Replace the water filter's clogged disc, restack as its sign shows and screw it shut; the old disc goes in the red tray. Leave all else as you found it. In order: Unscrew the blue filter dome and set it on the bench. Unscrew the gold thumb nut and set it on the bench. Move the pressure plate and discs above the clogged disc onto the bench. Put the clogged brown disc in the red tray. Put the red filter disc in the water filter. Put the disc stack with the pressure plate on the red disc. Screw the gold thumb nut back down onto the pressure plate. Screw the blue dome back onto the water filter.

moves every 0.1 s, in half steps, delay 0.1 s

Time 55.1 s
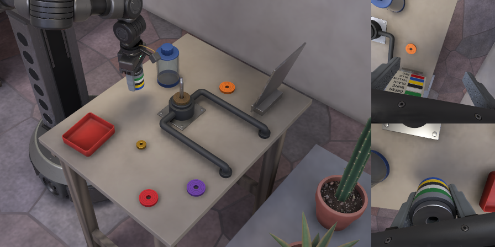C547 R454762527500600500469500405054e417666488 L533700574500600500562500579110e502626630

R486572505
R496550501
R498534501
R498520501
R500508500
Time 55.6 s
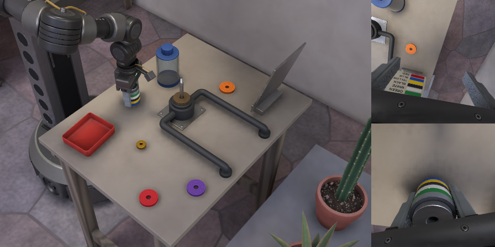C547 R451778528500600500469500405054e419677487 L533700574500600500562500579110e502626630

hold
hold
R500502500500500500516
hold
hold
hold
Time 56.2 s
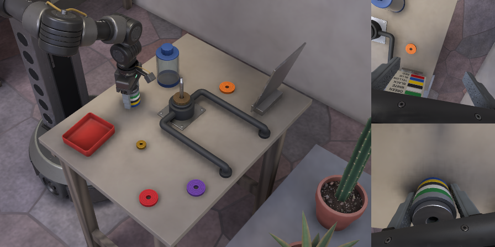C547 R451778528500600500469500405070e419677487 L533700574500600500562500579110e502626630

hold
hold
R500490500
R500474500
R500452500
R500428500
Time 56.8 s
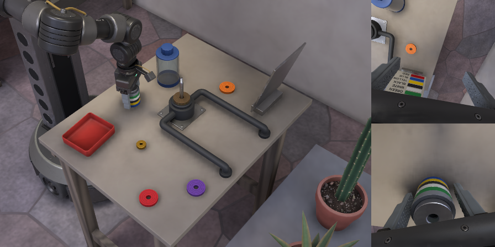C547 R452775528500600500469500405070e418673487 L533701574500600500562500579110e502626630

R500412500
R502408499499500498500e479426502
R518412495497500492500e480428506
R543416488495498486500
R564422481494498480500
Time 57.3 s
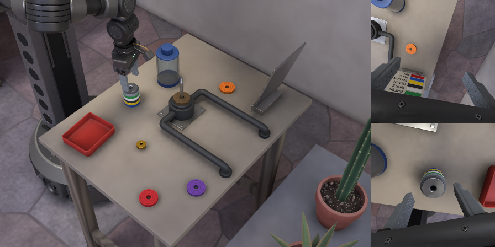C547 R454752527504600499469500405070e413655488 L533700574500600500562500579110e502626629

R581430476492498474500
R592440471491498472500
R596448471491498472500
R598458470493498471500
R596472471492496474500e512500511
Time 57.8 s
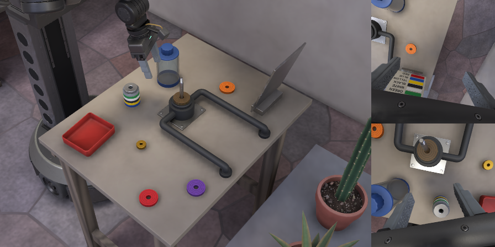C547 R477735520527596492471500404070e413649491 L533700574500600500562500579110e502626629

R584492474493498478500e518508512
R564514481496500483500
R538540489498500489500
R517564493498498494500
R503580498
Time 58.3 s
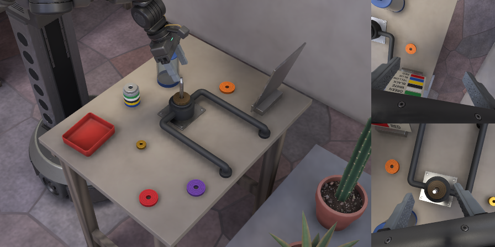C547 R494738515541590488473500404070e417656492 L533701574500600500562500579110e502626630

R499586498
R498578501
R498568501
R498550501
R498536501
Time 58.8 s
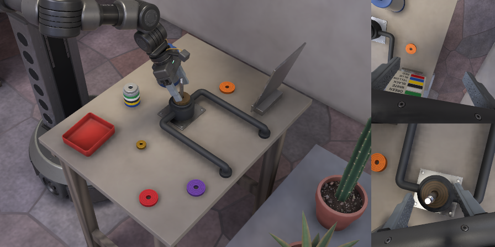C547 R494758514542590488473500404070e420669490 L533701574500600500562500579110e502626630

R500520500e505508504
R500510500
hold
hold
hold
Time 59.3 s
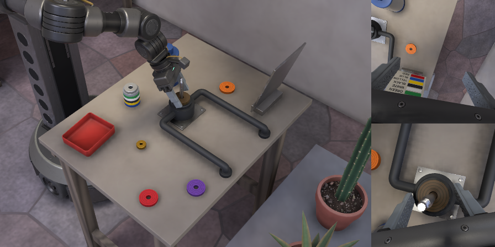C547 R494762514542590488473500404070e421670491 L533700574500600500562500579110e502626629

R498500501500500500460
R498500501500500500460
R500500500500500500460
R500500500500500500460
R500500500500502500460
R500500500500500500490
R500490500500500500490
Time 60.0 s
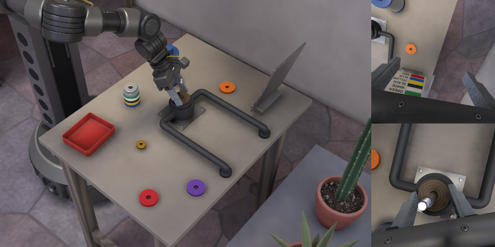C547 R494762515542590488473500404053e421670491 L533700574500600500562500579110e502626629

R500474500500500500490
R500444500
R499416498
R500400500
R498392501
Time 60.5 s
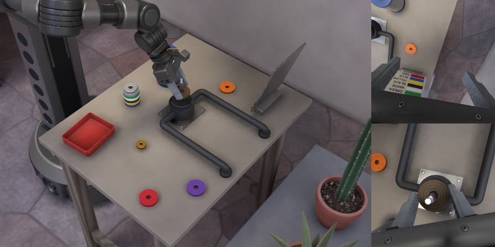C547 R494750514542590489473500404053e419661491 L533701574500600500562500579110e502626629

R493400497
R482422495499496498500
R462468487500490500500e460470477
R437496475501486502500
R417516467501482502500
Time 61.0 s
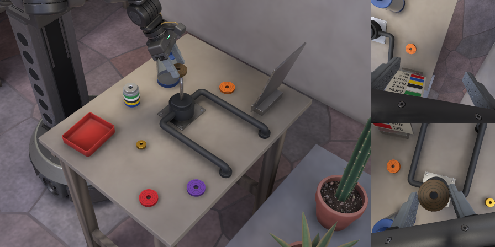C547 R489732513543590490477500403053e409650487 L533700574500600500562500579110e502626630

R403528464500476500500
R401538465500472500500
R403542467500472500500
R407546467501472502500
R408548468501470502500e401540451
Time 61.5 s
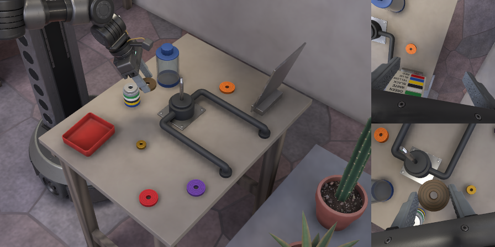C547 R464740503544590500500500400053e384658469 L533700574500600500562500579110e502626629

R408550468500470500500e400544459
R408550468500472500500e397546466
R405554468500472500500e395546474
R408552468500472500500e396546482
R411552469501476502500
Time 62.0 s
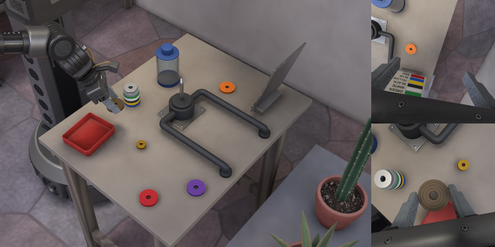C547 R439754495542590511526500404053e356670460 L533700574500600500562500579110e502626630

R416550470501480502500
R432542474500484500500
R452532482498488501500
R472518490498494501500
R489506498
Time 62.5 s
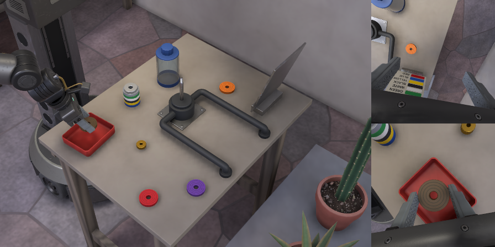C547 R421765488540590518541500409053e339678460 L533700574500600500562500579110e502626630

hold
hold
hold
R504512499
R510526500
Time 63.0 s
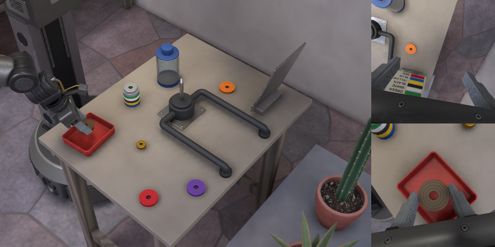C547 R421766488540590518541500409053e339678460 L533700574500600500562500579110e502626630

R507538500
R504542499
R500538500
R500526500e509506499
R500512500e502502499
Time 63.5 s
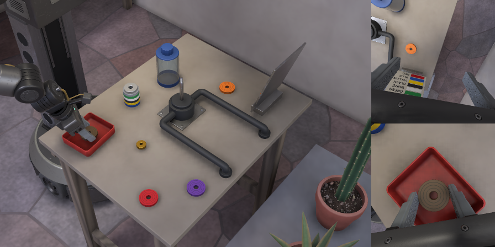C547 R422776488539590518541500409053e343683460 L533700574500600500562500579110e502626630

R500502500
hold
hold
R500500500500500500511
hold
hold
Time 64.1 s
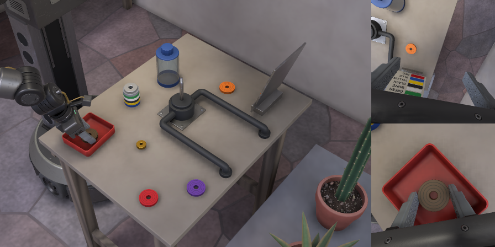C547 R422776488540590518541500409053e343683460 L533700574500600500562500579110e502626629

hold
R500498500
R500484500
R500466500
R500446500
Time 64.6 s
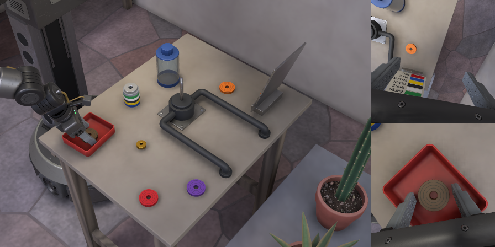C547 R422774488540590518541500409064e342682460 L533700574500600500562500579110e502626629

R503432498500502500500
R514436485500512500500e494462502
R530448465500522500500e511464502
R549466445500532500500
R565482424500542500500
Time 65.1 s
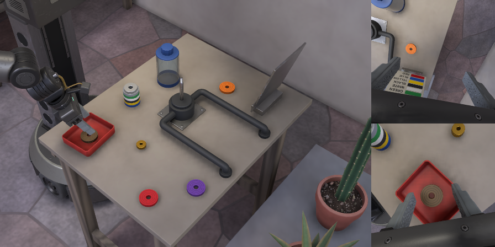C547 R426759483542590513531500405064e343674460 L533700574500600500562500579110e502626629

R572496417500550500500
R569504417500554500500
R569510417500556500500
R569512417500556500500e580502504
R569516417499558498500e585504507
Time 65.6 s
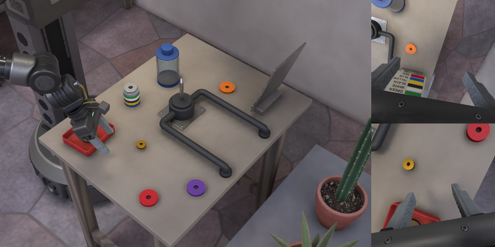C547 R445759461543590494484501401064e360673460 L533700574500600500562500579110e502626630

R567518418497556499500e586510512
R565522417498554501500e589518517
R564522420498550501500e595524522
R560522425497544499500e593528526
R553522432497538499500e584528530
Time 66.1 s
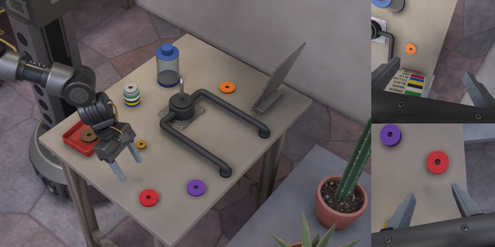C547 R462764440534590474440500420064e384678465 L533700574500600500562500579110e502626630

R541518450499526498500e570522528
R526512468500514500500e545518520
R512506482498508501500
hold
R500500500499500498500
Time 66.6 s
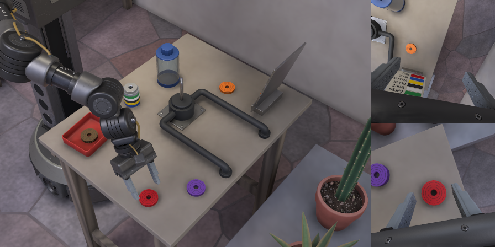C547 R470767430529590468426500432064e396682470 L533700574500600500562500579110e502626630

hold
hold
R503512501500500500510
R504526502
R504536502
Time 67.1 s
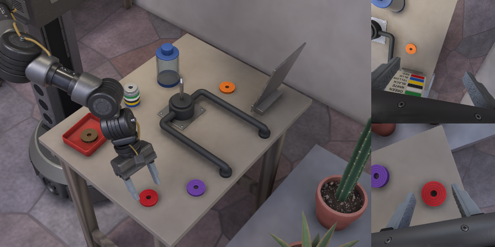C547 R471769430530590468426500432064e396684470 L533700574500600500562500579110e502626630

R503538501
R501534502
R500524500
R500512500
hold
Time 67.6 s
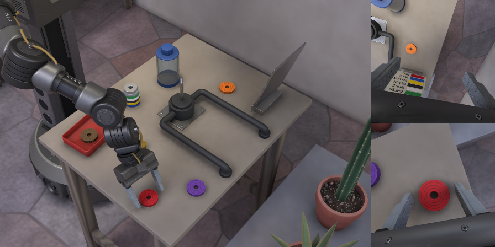C547 R471778430530590468426500432074e398689471 L533700574500600500562500579110e502626630

hold
hold
R498500501500500500460
R498500501500500500460
R500500500500500500460
R500498500500500500460
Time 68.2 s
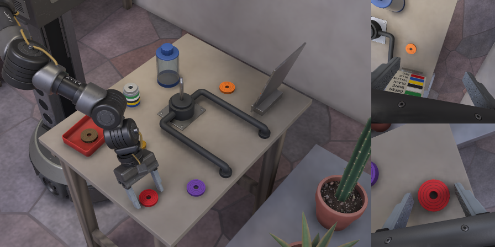C547 R471778430530590468426500432058e397689471 L533700574500600500562500579110e502626630

R500500500500500500460
R500500500500500500490
R500490500500500500490
R501476502500498500490
R503454508500496500500
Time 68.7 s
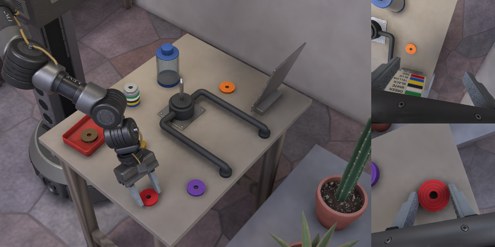C547 R471775430530590468427500432053e397688471 L533701574500600500562500579110e502626630

R506434523500494500500
R509422542500490500500
R514422560501486502500
R519428574501484502500
R524436581500484500500e503450508
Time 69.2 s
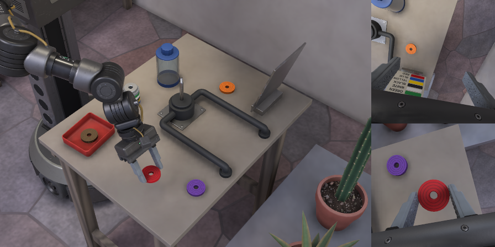C547 R475756442533590472434500425053e394675470 L533700574500600500562500579110e502626630

R524444585500484500500e508454512
R524448592501482502500e513458515
R525452594501480502500
R525458594500480500500
R526462596500482500500
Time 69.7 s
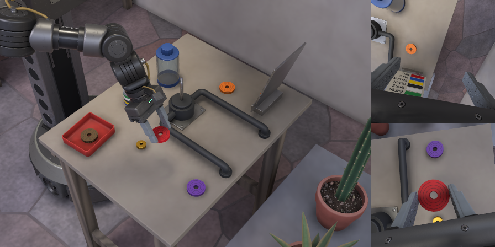C547 R482742469538590478449500414053e397664473 L533700574500600500562500579110e502626629

R526464596500482500500
R528466597500480500500
R526470598501480502500
R527474600501482502500e539474536
R528478602500484500500e543474541
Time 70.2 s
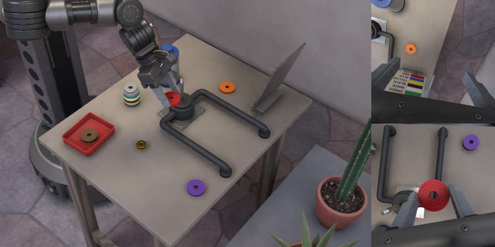C547 R488734493540590484463500407053e406657481 L533700574500600500562500579110e502626629

R526484598500486500500
R523492591502488499500
R518502570502490499500
R512512545
R507512524500498500500
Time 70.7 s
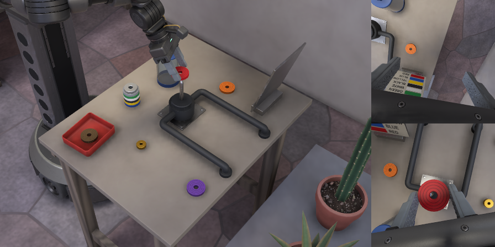C547 R494733513542590488472500404053e415656490 L533701574500600500562500579110e502626630

R503508508500498500500
R501502502
hold
hold
R498512501
R498524501
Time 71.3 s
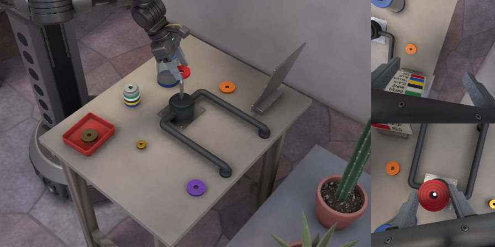C547 R494735515542590488473500404053e416657490 L533700574500600500562500579110e502626630

R497532499
R499532498
R500530500
R500532500
R500532500
